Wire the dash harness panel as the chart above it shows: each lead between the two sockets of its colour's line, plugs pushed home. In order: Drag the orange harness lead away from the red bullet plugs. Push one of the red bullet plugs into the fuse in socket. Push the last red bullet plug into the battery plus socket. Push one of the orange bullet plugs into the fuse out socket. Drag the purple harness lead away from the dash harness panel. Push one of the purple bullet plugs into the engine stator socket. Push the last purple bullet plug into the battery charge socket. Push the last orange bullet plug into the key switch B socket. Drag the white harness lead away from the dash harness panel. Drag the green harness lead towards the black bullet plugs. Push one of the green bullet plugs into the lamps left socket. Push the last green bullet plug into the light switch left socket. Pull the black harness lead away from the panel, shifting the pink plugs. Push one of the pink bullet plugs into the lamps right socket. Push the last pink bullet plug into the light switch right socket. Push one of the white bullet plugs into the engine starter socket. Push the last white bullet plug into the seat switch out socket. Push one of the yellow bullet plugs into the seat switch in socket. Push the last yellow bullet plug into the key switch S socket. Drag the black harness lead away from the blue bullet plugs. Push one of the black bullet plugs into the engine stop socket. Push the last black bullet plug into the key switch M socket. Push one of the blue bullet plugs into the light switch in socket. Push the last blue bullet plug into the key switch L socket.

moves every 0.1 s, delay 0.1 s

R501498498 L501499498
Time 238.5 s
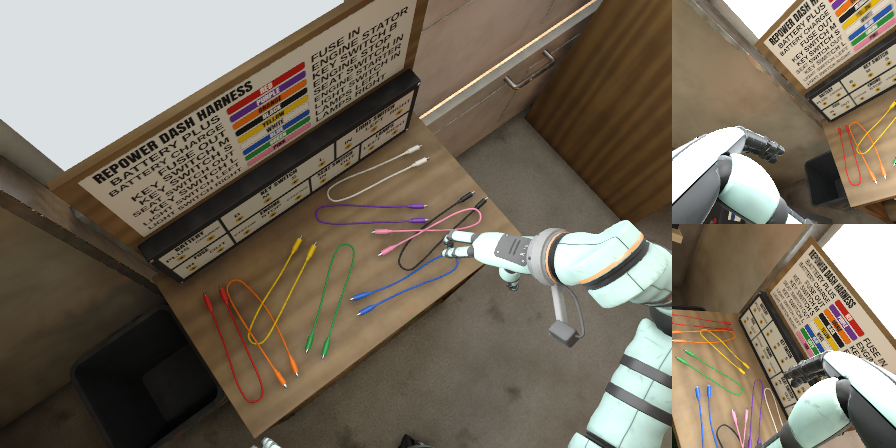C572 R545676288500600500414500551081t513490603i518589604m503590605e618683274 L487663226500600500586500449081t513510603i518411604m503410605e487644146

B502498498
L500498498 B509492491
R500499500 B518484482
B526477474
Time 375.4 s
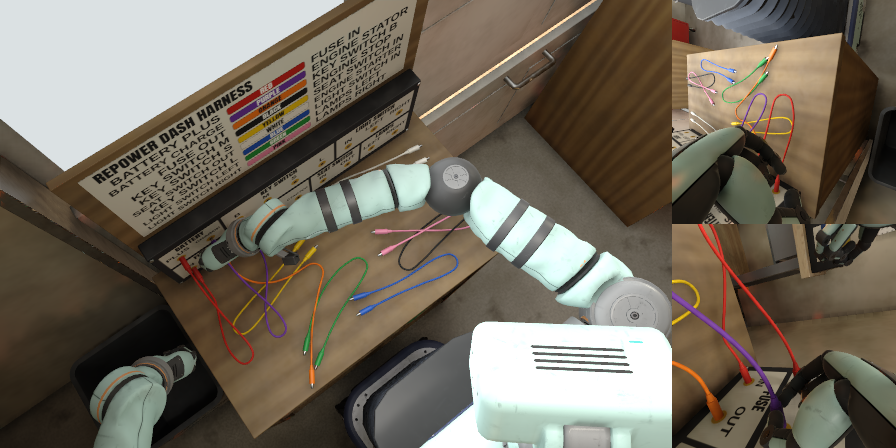C572 R440737311468585542420501440003t515526591i516544592m505538552e542691323 L424726261442576528420450468010t515477590i515444591m505464562e439670173

Rt500513493i502488492
Rt500516491i503486489
R501499502t501517490i503485488
R500499503t501518489i503484487
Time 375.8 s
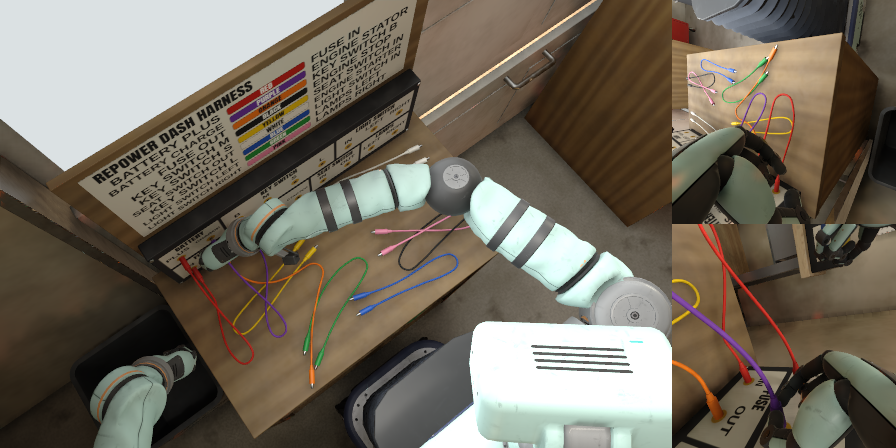C572 R440737311468585542420500440003t515526591i516544592m505538552e542691323 L424726262442576528420450468010t515477590i515444591m505464562e439670173

R500499505
R500500506
R500500506
R500499507
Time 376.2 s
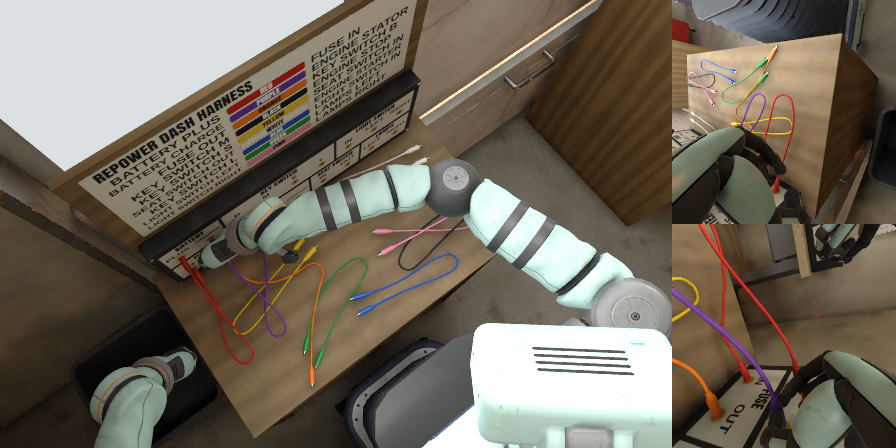C572 R439737312468585542420500439003t516526591i516544592m505538552e542692323 L424726261442576528420450468010t515477590i515444591m505464562e439670173

R500499508
R499500508
R499500507
R499500507
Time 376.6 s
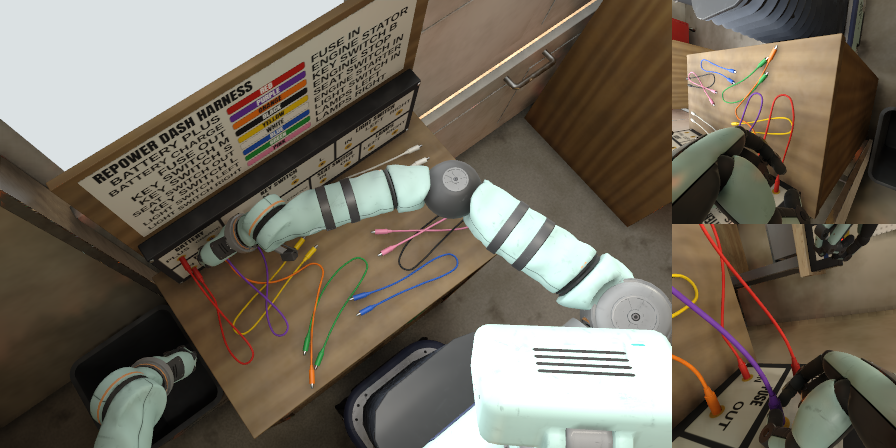C572 R439737312468585542420500439003t517526591i516545592m505538552e542692323 L424726261442576528420450468010t515477590i515444591m505464562e439670173

hold
hold
Ri503485490
hold
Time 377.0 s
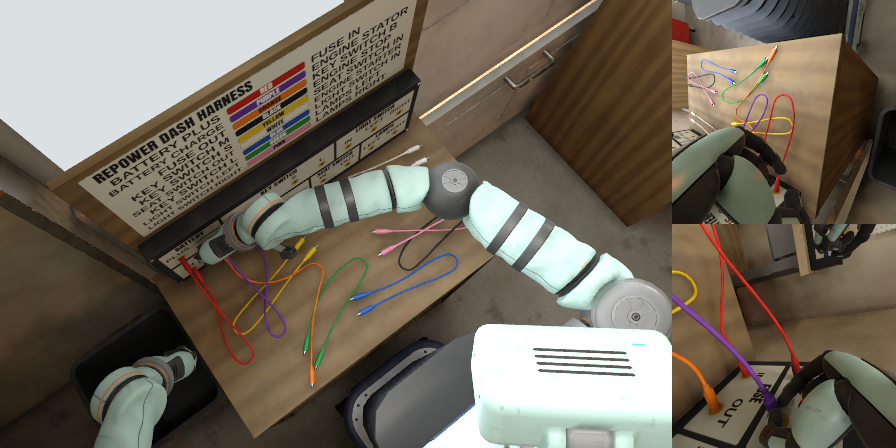C572 R439737313468585542420500440002t516526591i516544591m505538552e542692322 L424726261442576528420450468010t515477590i515444591m505464562e439670173

hold
hold
hold
hold
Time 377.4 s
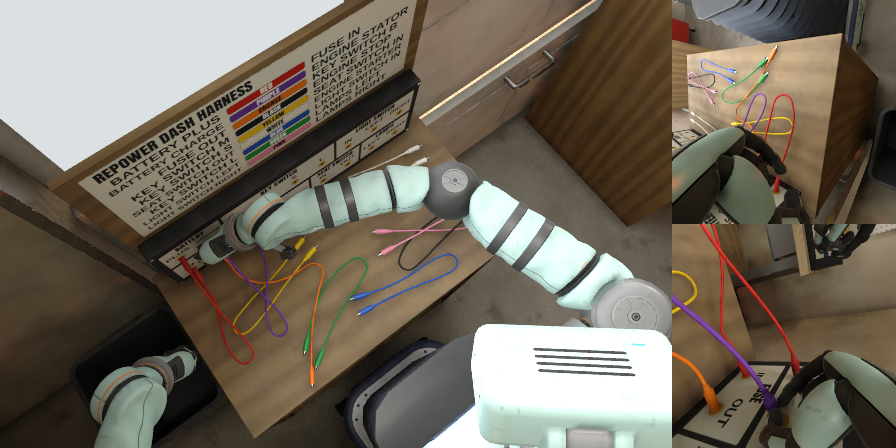C572 R439737313468585542420500440002t517526591i516544591m505538552e542692322 L424726261442576528420450468010t515477590i515444591m505464562e439670173

R500499504
hold
hold
R500499504
R499499505
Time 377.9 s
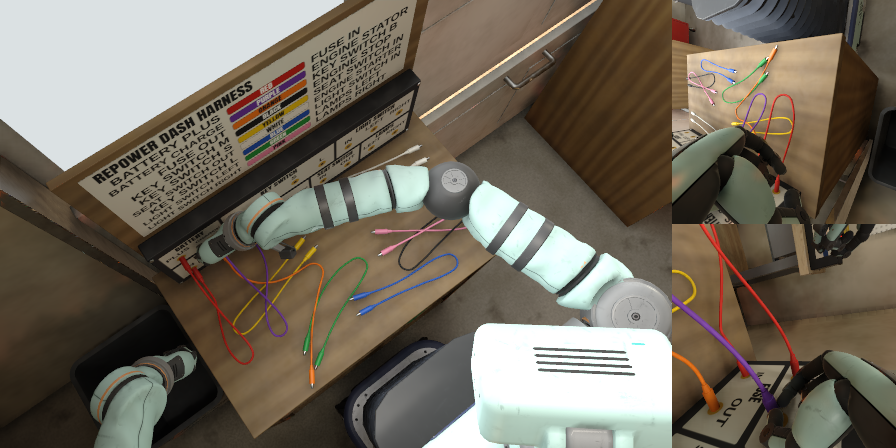C572 R438737313468585542420500440002t516527591i516544591m505538552e541692322 L424726261442576528420450468010t515477590i515444591m505464562e439670173

R498499506
Rt499517490
Rt501515493i502488492
hold
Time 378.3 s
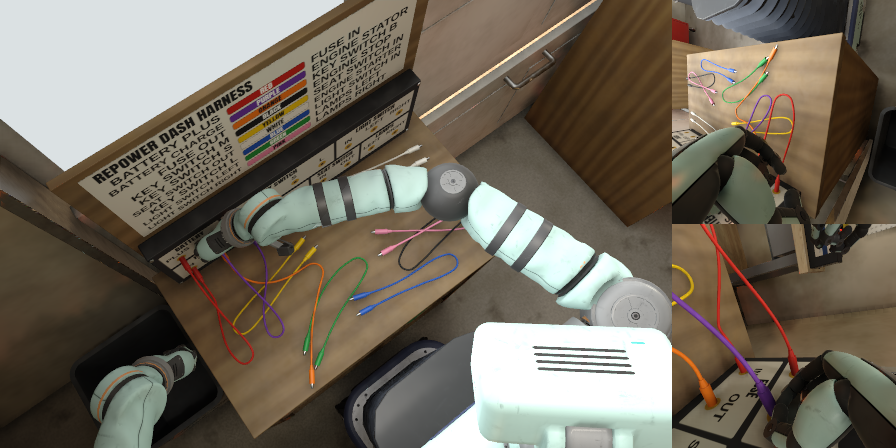C572 R437736315469585542420500440000t516532588i517539589m505538552e541692322 L424726262442576528420450468010t515477590i515444591m505464562e439670173

hold
Rt502516492i503488491
Rt502516491
hold
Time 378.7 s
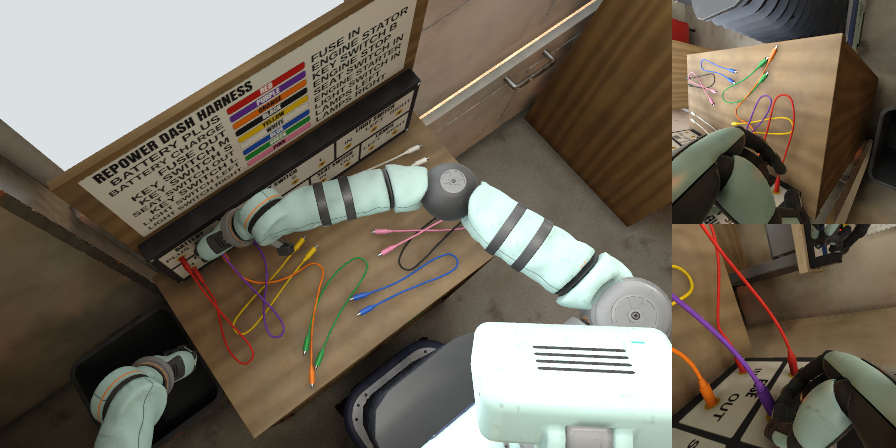C572 R438736315468585542420500440000t515532589i517540590m505538552e541692322 L424726261442576528420450468010t515477590i515444591m505464562e439670173

Rt501510495i502494495m500499502
R501501500t499499500i499506500m500500504
Rt499491502i498515502m500499508
Rt499490502i498515502m500499505
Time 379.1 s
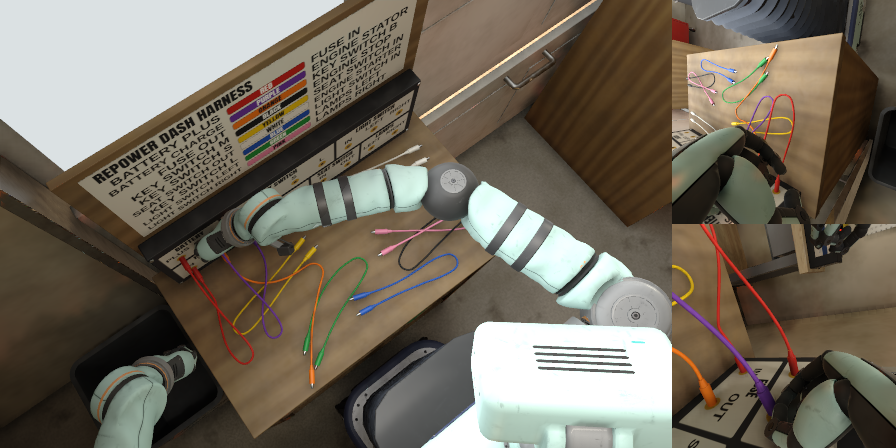C572 R438736315469585542420500440000t515533589i517541589m506538554e541692322 L424726262442576528420450468010t515477590i515444591m505464562e439670173

Rt500489504m500500503
Rt500493501m500500502
Rt500498500m500500503
Rt500501499
